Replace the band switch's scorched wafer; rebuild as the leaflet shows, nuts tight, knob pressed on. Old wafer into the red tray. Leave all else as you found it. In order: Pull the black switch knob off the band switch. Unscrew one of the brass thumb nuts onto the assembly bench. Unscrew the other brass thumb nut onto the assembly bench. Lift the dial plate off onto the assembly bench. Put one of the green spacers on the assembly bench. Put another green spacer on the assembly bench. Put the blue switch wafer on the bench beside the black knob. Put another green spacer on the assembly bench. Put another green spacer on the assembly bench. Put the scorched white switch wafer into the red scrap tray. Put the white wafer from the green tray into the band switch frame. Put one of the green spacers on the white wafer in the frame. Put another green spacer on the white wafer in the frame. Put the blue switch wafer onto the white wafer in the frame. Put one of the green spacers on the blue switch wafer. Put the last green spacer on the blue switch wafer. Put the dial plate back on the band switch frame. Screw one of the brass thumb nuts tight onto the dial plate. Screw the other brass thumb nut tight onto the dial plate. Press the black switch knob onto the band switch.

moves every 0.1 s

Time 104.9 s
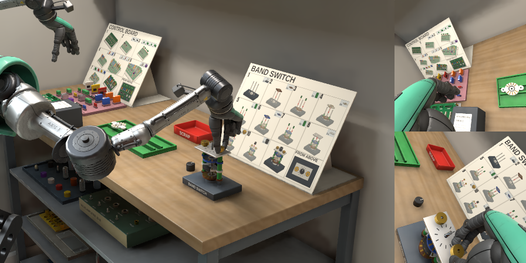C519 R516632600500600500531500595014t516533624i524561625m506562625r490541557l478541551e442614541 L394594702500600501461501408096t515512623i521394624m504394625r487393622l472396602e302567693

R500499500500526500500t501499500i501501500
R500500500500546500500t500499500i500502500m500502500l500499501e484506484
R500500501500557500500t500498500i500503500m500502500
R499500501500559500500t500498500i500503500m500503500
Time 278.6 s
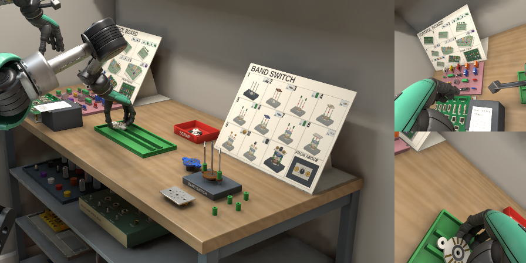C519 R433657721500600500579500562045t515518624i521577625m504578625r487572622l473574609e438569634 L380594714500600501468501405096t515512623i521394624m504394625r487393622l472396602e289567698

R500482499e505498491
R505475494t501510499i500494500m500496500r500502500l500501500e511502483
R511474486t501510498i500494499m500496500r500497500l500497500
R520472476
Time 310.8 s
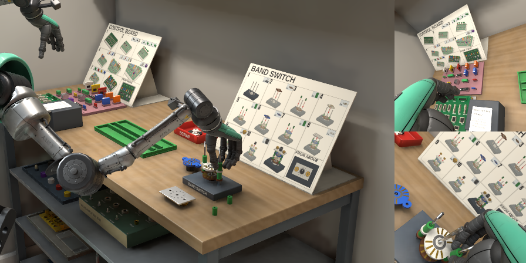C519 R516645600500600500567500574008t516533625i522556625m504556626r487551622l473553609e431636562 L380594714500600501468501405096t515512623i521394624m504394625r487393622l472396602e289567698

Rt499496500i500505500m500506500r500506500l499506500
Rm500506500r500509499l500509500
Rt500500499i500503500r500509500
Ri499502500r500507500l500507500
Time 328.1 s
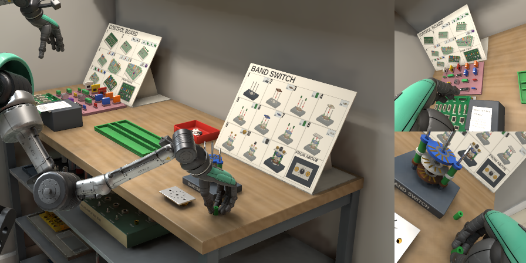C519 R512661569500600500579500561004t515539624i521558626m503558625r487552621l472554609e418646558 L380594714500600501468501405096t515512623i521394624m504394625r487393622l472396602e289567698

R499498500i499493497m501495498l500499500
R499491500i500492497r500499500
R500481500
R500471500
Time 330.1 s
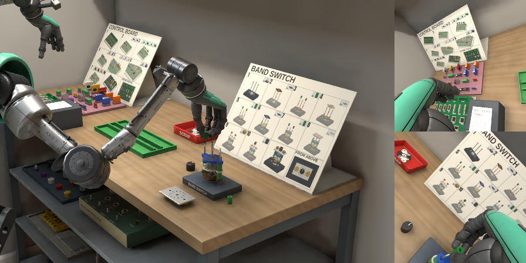C519 R506627612500600500568500574003t516539624i522557625m504557625r487551621l472553609e435632563 L380594714500600501468501405096t515512623i521394624m504394625r487393622l472396602e289567698

hold
hold
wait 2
R500500499
R499500498
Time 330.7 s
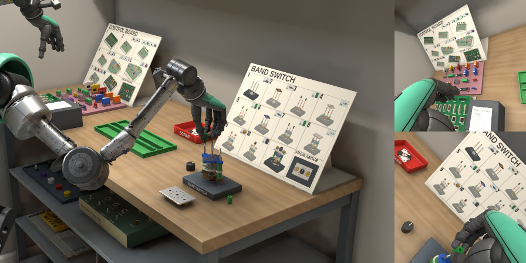C519 R506628613500600500568500574003t516539624i522557625m504557625r487551621l472553609e434633563 L380594714500600501468501405096t515512623i521394624m504394625r487393622l472396602e289567698

hold
hold
R500501500
hold
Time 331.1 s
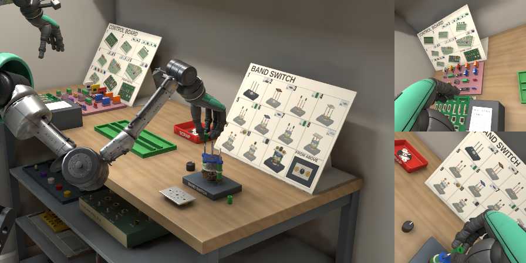C519 R506629612500600500568500574003t516539624i522557625m504557625r487551621l472553609e434633563 L380594714500600501468501405096t515512623i521394624m504394625r487393622l472396602e289567698

R500501500
R500501500
hold
R500501500
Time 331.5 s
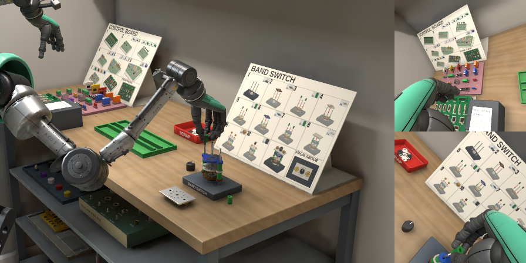C519 R506629612500600500568500574003t516539624i522557625m504557625r487551621l472553609e434633563 L380594714500600501468501405096t515512623i521394624m504394625r487393622l472396602e289567698

hold
R500502500
R500503499
R500500500
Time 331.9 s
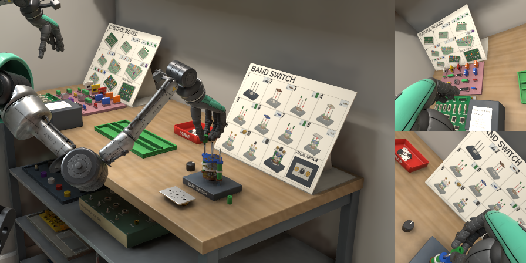C519 R506630612500600500568500574003t516539624i522557625m504557625r487551621l472553609e433634563 L380594714500600501468501405096t515512623i521394624m504394625r487393622l472396602e289567698

hold
R500498500
hold
hold
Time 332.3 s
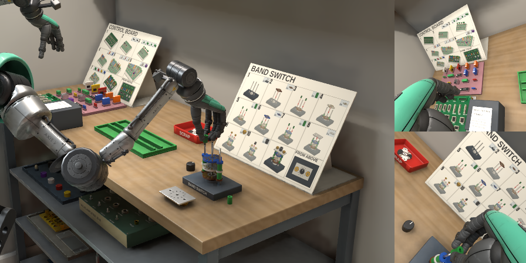C519 R506629612500600500568500574003t516539624i522557625m504557625r487551621l472553609e434633563 L380594714500600501468501405096t515512623i521394624m504394625r487393622l472396602e289567698

hold
hold
hold
R500500499500500501500
R499501499
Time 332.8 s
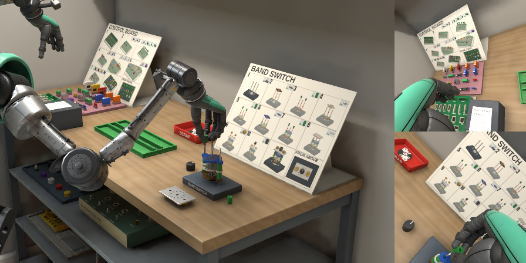C519 R506630612500600500568500574003t516539624i522557625m504557625r487551621l472553609e434633563 L380594714500600501468501405096t515512623i521394624m504394625r487393622l472396602e289567698

hold
R500501500
R500501500
R500501500
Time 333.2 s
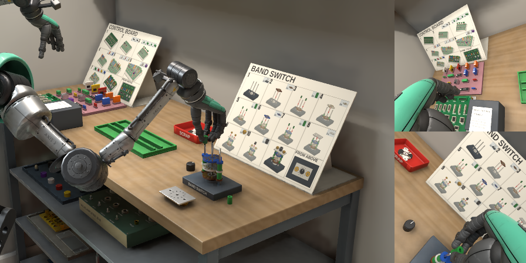C519 R506630612500600500568500574003t516539624i522557625m504557625r487551621l472553609e433634563 L380594714500600501468501405096t515512623i521394624m504394625r487393622l472396602e289567698

R500501500
R500501500
hold
hold
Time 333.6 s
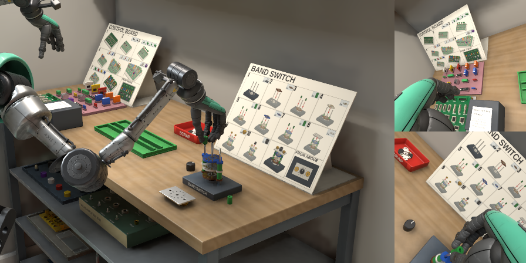C519 R506631612500600500568500574003t516539624i522557625m504557625r487551621l472553609e433634563 L380594714500600501468501405096t515512623i521394624m504394625r487393622l472396602e289567698

hold
hold
R500504500
R500509500
R500514499
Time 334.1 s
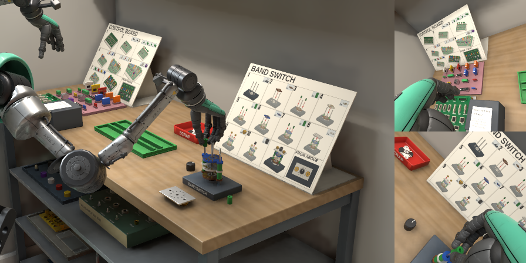C519 R506633613499600500568500574003t516539624i522557625m504557625r487551621l472553609e433635563 L380594714500600501468501405096t515512623i521394624m504394625r487393622l472396602e289567698

R500515499
R500514500
R500510500
hold
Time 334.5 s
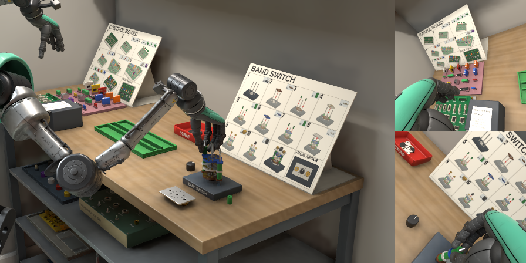C519 R506638612499600500568500574003t516539624i522557625m504557625r487551621l472553609e430637562 L380594714500600501468501405096t515512623i521394624m504394625r487393622l472396602e289567698

hold
Rt501510497m500495498r501498499
hold
Rt500507497i499495498m500496498r500499500
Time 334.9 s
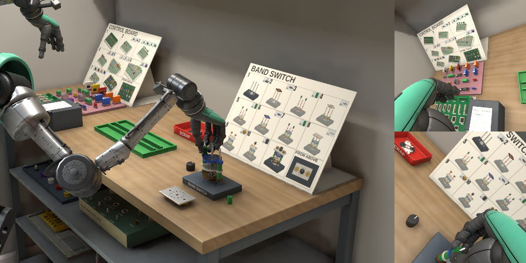C519 R506638612500600500568500574003t516539625i522557625m504556625r488551621l472553609e430637562 L380594714500600501468501405096t515512623i521394624m504394625r487393622l472396602e289567698

Rt500503499i500498499m500499499
Rt499500500i500501500m500501500r499501500l500501500
Rt500499500i500502500m500502500r500502500l500502500
Rt500498500i500502500m501503500r500503500l500503500
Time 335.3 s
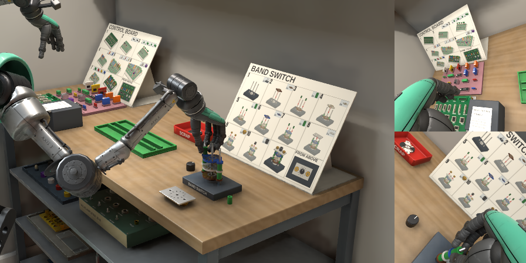C519 R506638612500600500568500574006t516537625i522558625m503558625r487552621l472554609e430637562 L380594714500600501468501405096t515512623i521394624m504394625r487393622l472396602e289567698

Rt500498500i500502500m501503500r500504500l500503500
Rt500496500i500504500m500505500r500505500l500504500
Rm500503500l500504500
Rt500496500i500501500m500501500r500507500l500507500
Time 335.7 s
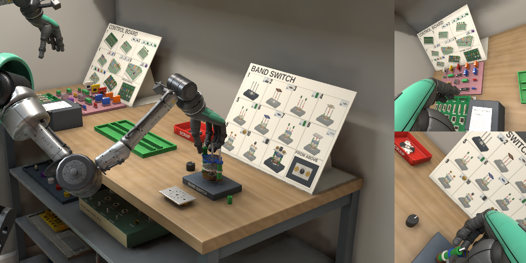C519 R506638612500600500568500574014t516534625i522563625m504563625r487557621l472559609e430637562 L380594714500600501468501405096t515512623i521394624m504394625r487393622l472396602e289567698

Ri499499500l500506500
R500498500t499497500i499501500m500501500r500506500l500506500
R500489500t500497500i499502500m500502500r500504500l500504500
R500479499i500503500l500503500
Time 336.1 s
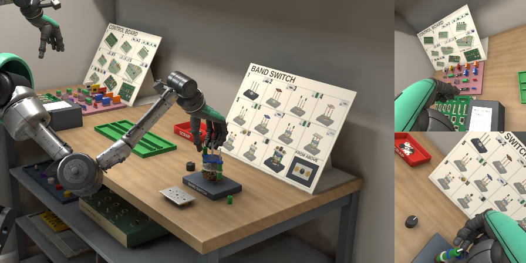C519 R506635612500600500568500574018t515530625i521563625m504564625r487564621l472566609e431637562 L380594714500600501468501405096t515512623i521394624m504394625r487393622l472396602e289567698

R501471498t500498500
R504469493
R513479478500503500500
R522494462500506500500
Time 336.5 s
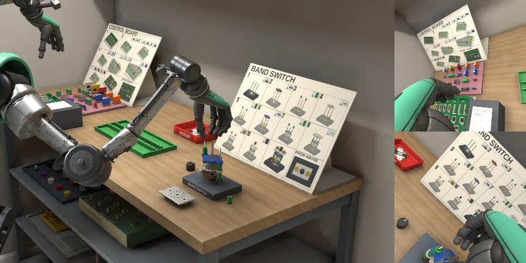C519 R509625606499600500570500572021t515529625i521565625m504564625r487565621l472567609e435631563 L380594714500600501468501405096t515512623i521394624m504394625r487393622l472396602e289567698

R528506451499508500500
R529511450499508499500
R524521457500507499500
R518532468500506499500
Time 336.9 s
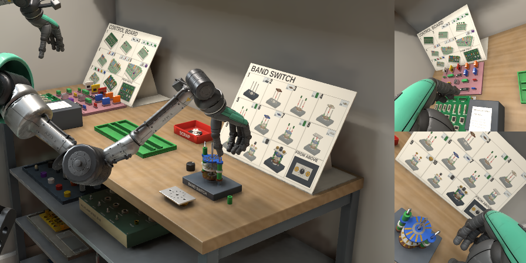C519 R520632588499600501577500564021t515529625i521565625m504564625r487565621l472567609e435630562 L380594714500600501468501405096t515512623i521394624m504394625r487393622l472396602e289567698

R510540481499505500500
R504542491499503500500e486515495
R501536497
R500526499500501499500
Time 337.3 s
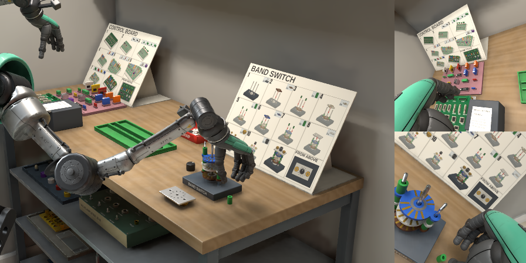C519 R522648584499600500579501561021t515529625i521565625m504564625r487565621l472567609e430635560 L380594714500600501468501405096t515512623i521394624m504394625r487393622l472396602e289567698

R500512500
hold
hold
R500507501
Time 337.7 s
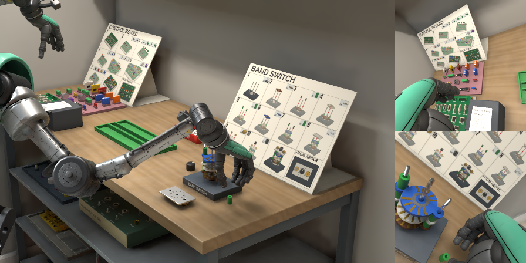C519 R522650584500600500579500561021t515529625i521565625m504564625r487565621l472567609e429637560 L380594714500600501468501405096t515512623i521394624m504394625r487393622l472396602e289567698

R500515501
R499521500
R499523500t500504500i500498500m500497500r500498500l500497500
R500519500t500506500i500496500m500495500r500496500l500495500
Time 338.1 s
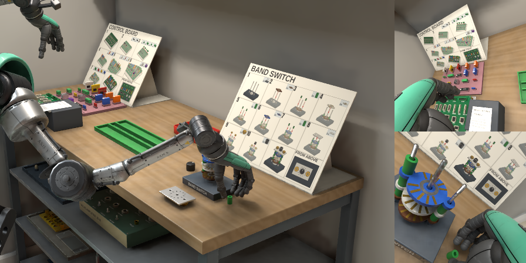C519 R522659584500600500579500561018t515530625i521564625m504563625r487564621l472566609e427640561 L380594714500600501468501405096t515512623i521394624m504394625r487393622l472396602e289567698

R500513500t500506500l500495500
R500506500t500506500i500496500m500495500r500496500l500495500
Rt500505500i500496500m500495500r500496500l500495500
Rt500505500i500496500m500495500r500496500l500495500
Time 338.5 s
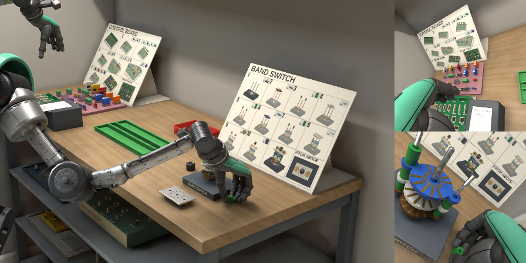C519 R522662584500600500579500561007t515536625i521560625m504558625r487559621l472560609e426641561 L380594714500600501468501405096t515512623i521394624m504394625r487393622l472396602e289567698

Rt500501500i500495500m500500499r500496500l500495500
Rt500502499i500499500m500499499r500495500l500495500
Rt500507498i500498499m500498499r500495500
Rt500512496i500497498m500496499
